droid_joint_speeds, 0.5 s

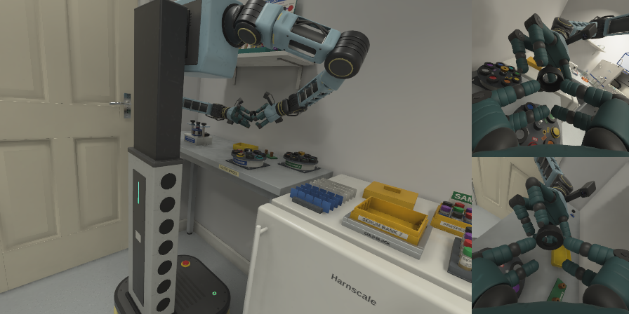R joints 60 65 -97 117 144 -32 -39, 342 -50 1044, -6 91 -40, 83 27 49, 33, tips 19 -25 110, 19 24 109, -19 24 109, -19 -24 109. L joints 0 36 -44 110 120 -38 21, 321 -51 1043, 8 -100 -4, -87 -8 49, 24, tips 19 19 110, 19 -20 110, -19 -9 104, -19 9 104. Torso joints 855. Base. Camera -475 -759 1130, 69 68 -25, 71 -69 11

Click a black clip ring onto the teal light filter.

[0.00, 0.00, 0.00, 0.00, 0.00, 0.00, 0.00, 0.93, 0.000, 0.014, -0.003, 0.000, -0.016, -0.002, 0.000, -0.020, -0.002, 0.000, 0.020, -0.002, 0.00, 0.00, 0.00, 0.00, 0.00, 0.00, 0.00, 0.92, 0.000, -0.004, -0.003, 0.000, 0.002, -0.003, 0.000, 0.003, -0.002, 0.000, -0.003, -0.002, 0.000, 0.000, 0.000, 0.000]
